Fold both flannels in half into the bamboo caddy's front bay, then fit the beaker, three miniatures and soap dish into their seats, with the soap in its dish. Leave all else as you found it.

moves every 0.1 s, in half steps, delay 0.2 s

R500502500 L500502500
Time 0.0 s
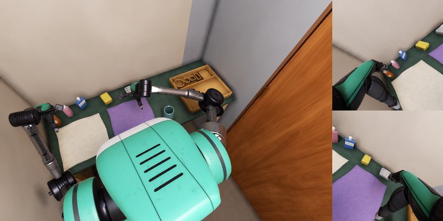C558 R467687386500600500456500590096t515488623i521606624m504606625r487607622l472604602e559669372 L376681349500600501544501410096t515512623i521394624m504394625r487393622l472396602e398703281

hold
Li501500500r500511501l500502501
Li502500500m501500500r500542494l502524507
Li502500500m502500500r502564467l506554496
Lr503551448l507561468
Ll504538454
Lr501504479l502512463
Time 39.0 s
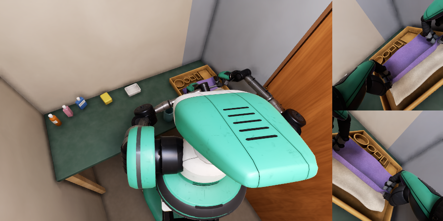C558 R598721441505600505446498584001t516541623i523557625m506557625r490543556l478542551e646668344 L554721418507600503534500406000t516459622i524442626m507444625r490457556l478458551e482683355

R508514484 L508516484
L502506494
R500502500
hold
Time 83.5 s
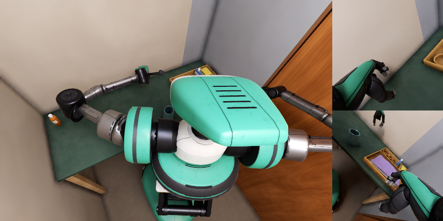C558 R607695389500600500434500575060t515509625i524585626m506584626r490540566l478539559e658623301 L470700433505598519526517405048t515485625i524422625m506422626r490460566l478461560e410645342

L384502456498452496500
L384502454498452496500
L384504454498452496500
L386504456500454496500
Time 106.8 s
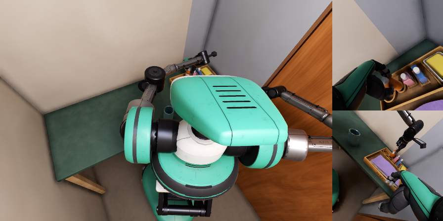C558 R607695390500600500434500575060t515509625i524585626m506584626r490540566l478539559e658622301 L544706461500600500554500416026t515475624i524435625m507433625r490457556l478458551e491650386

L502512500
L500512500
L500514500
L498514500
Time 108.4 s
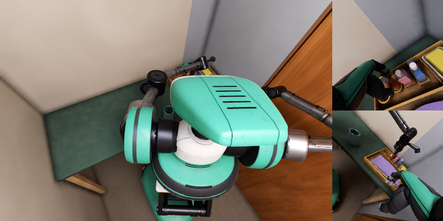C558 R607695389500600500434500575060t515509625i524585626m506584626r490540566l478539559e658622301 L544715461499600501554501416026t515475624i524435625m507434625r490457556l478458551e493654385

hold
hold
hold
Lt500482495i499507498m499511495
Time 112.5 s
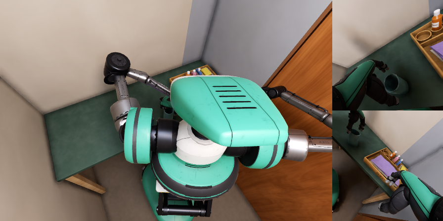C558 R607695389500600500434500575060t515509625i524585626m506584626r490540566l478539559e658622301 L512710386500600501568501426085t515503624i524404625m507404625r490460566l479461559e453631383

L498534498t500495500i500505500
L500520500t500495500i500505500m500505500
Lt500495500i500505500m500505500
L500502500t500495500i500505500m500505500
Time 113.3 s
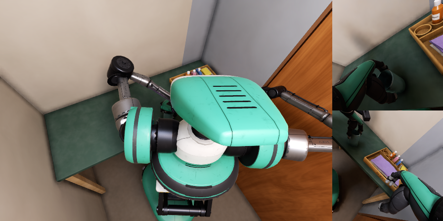C558 R607695390500600500434500575060t515509625i524585626m506584626r490540566l478539559e658622301 L512717386500600501568501427062t515492624i524416625m507415625r490460566l479461559e455636384

Lt500496500i499500500m500499500
Lt500496500i500499500
Lt500496500
Lt500501500
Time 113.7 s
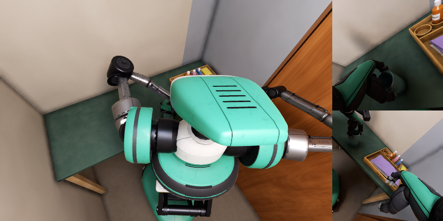C558 R607695390500600500434500575060t515509625i524585626m506584626r490540566l478539559e658622301 L512717386500600501568501427057t515488624i524417625m507415625r490460566l479461559e455636384

Lt500494499i499505500m500504499r500500499
Lt501486498i499509499m500508498r500500497l500500498
Lt501478496i499512499m500511498
Lt501479497r500500497l501500497
L500500500t501478496i499512499m500511498r500500497
L500486500r500500497l501499498e498482498
L502468504r500500497l500500498
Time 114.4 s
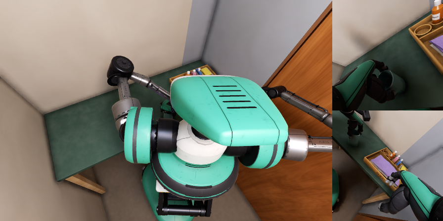C558 R607695390500600500434500575060t515509625i524585626m506584626r490540566l478539559e658622301 L512717386500600501568501427053t515485624i524418625m507417625r490460563l479461557e455636384

L506444522r500500497l500500498
L512428544
L522442574t502478496r500499497l500499498
L530468598e512476500
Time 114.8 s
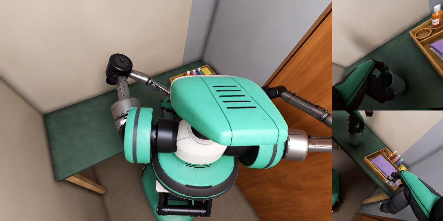C558 R607695389500600500434500575060t515509625i524585626m506584626r490540566l478539559e658622301 L513708389500600501568501427053t515485624i524418625m507417625r490460559l479461554e453629383

L534488612e526488506
L534498616r499499499l500499499e534500510
L534502616e538508512
L534502614502500498500e544508512
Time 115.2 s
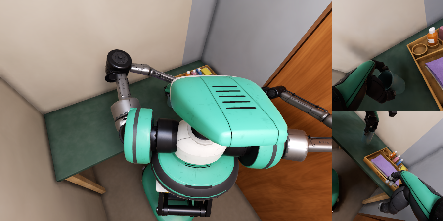C558 R607695390500600500434500575060t515509625i524585626m506584626r490540566l478539559e658622301 L519702410500600500568500427053t515485624i524418625m507417625r490459557l479460552e457627384

L534500614m499511499r500498499l500499499e550512512
L534500616502500498500e560514512
L532504612e564518510
L530510602e566526508
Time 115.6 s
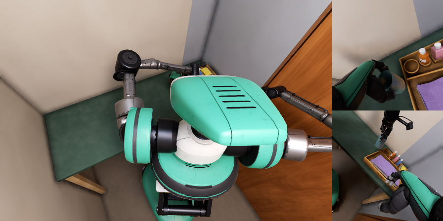C558 R607695390500600500434500575060t515509625i524585626m506584626r490540566l478539559e658622301 L526701434500600500568500427052t515485624i524418625m506418625r490458556l478458551e468630386

L520522568e552526506
L510532532
L504526508
hold
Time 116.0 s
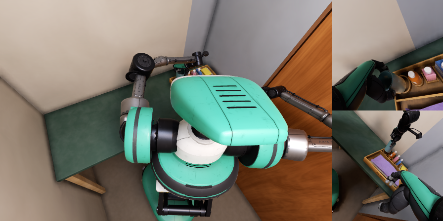C558 R607695390500600500434500575060t515509625i524585626m506584626r490540566l478539559e658623301 L531704452501600499568499427052t515485624i524418625m506418626r490457556l478458551e479636388

L500502500
hold
hold
hold
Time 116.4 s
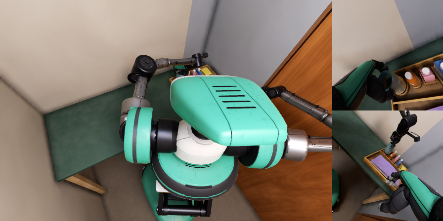C558 R607695389500600500434500575060t515509625i524585626m506584626r490540566l478539559e658622301 L531706453501600500568500427052t515485624i524418625m506418626r490457556l478458551e479636388

L500504500
L500508502498500502500
L500510502496500504500
L500512502
L500512500
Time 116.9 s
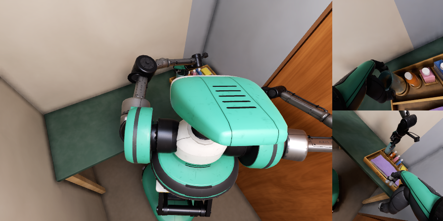C558 R607695390500600500434500575060t515509625i524585626m506584626r490540566l478539559e658623301 L531707453500600500568500427052t515485624i524418625m506418626r490457556l478458551e480637388

L500514498
L500514498
L500514500
L500512500
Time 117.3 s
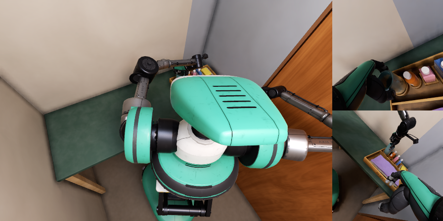C558 R607695390500600500434500575060t515509625i524585626m506584626r490540566l478539559e658623301 L531710453499600499568500427052t515485624i524418625m506418626r490457556l478458551e481639388

L500512500
L500512500
L500512500
L500512498
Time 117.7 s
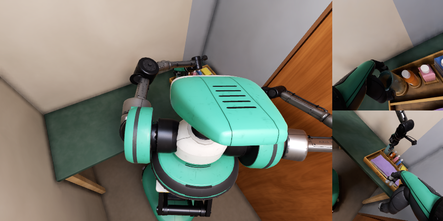C558 R607695390500600500434500575060t515509625i524585626m506584626r490540566l478539559e658623301 L531712453499600499568500427052t515485624i524418625m506418626r490457556l478458551e482640388

L500512498
L500512500
L500512500
hold
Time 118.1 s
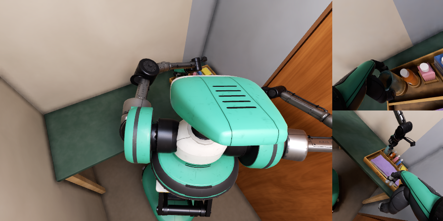C558 R607695390500600500434500575060t515509625i524585626m506584626r490540566l478539559e658623301 L531715453499600499568500427052t515485624i524418625m506418626r490457556l478458551e482642388

L500502500
hold
hold
hold
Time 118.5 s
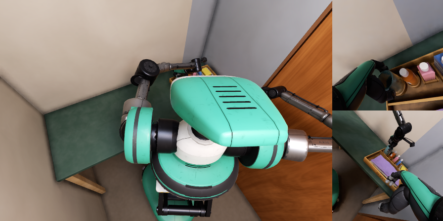C558 R607695389500600500434500575060t515509625i524585626m506584626r490540566l478539559e658623301 L531715453499600499568500427052t515485624i524418625m506418626r490457556l478458551e482642388

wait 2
Lt501480497i499511499m501509498
L498504500t500491499i500505500m500504499
Lt500501500i500499500m499500500
Lm499499500
Lt500501500i500498500m500498500
L500504500t500501500i500498500m500497500
Lt500503500i500496500m500496500
L500500500t500511500i500492500m500492500r500502504l501502502
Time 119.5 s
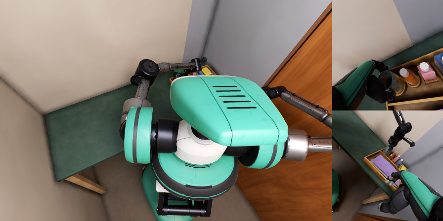C558 R607695389500600500434500575060t515509625i524585626m506584626r490540566l478539559e658623301 L531715453499600499568500427057t515488624i524416625m505416625r490457556l478458551e482642388

L500488500t500509500i500494500m501495500r500501504l500501503
L502468498r500502507l501502506
L504440494r500500504l500501503
L506418488500506500500r500500504l501502503
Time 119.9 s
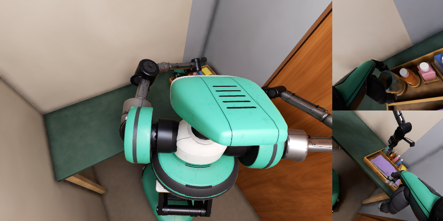C558 R607695390500600500434500575060t515509625i524585626m506584626r490540566l478539559e658623301 L531713453499600499568500427073t515497624i524409625m506409625r490458559l478459553e481640388

L512404476500522500500r500500502l501501503e464436494
L516402468500538500500r500500502e452432490
L516406464500542498500r500500502e452436488
L516418466500536498500r500501501
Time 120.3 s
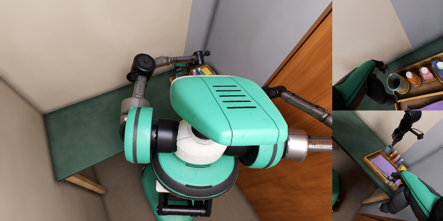C558 R607695390500600500434500575060t515509625i524585626m506584626r490540566l478539559e658622301 L533695450499600500560500420074t515498624i524409625m506409625r490459564l479461558e474629387

L514440476500526498500r500501501l500500501
L508464486500516500500
L504486494
hold
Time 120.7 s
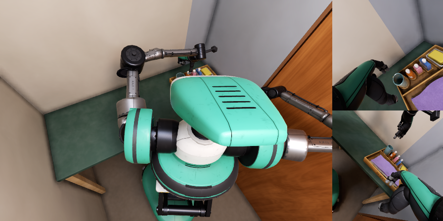C558 R607695389500600500434500575060t515509625i524585626m506584626r490540566l478539559e658623301 L536680443500600501540501408074t515498624i524409625m506409625r490460566l479461559e468622385

hold
hold
hold
hold
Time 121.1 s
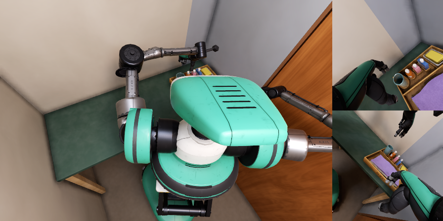C558 R607695390500600500434500575060t515509625i524585626m506584626r490540566l478539559e658623301 L536679443500600500538501408074t515498624i524409625m506409625r490460566l479461560e468621385

hold
hold
hold
hold
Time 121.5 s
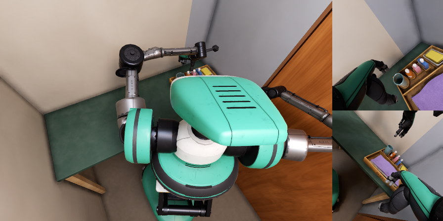C558 R607695390500600500434500575060t515509625i524585626m506584626r490540566l478539559e658623301 L536679443500600500538500408074t515498624i524409625m506409625r490460566l479461560e468622385

hold
hold
hold
hold
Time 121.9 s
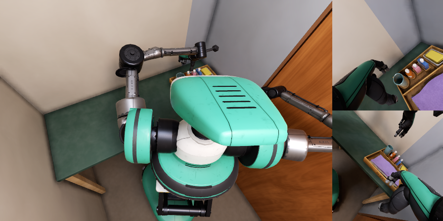C558 R607695390500600500434500575060t515509625i524585626m506584626r490540566l478539559e658623301 L536679443500600500538500408074t515498624i524409625m506409625r490460566l479461560e468622385

done
